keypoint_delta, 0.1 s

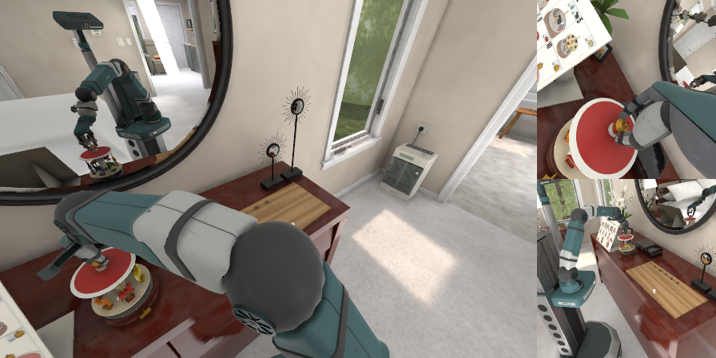R -429 461 270, 0 100 0, -92 0 39, 9, tips 9 30 125, 21 64 126, 6 45 69. Base. Camera 675, 0 60 80, 100 0 0

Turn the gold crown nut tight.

R500500500492500504509500496t509508498i495493498m500500499 B500500500
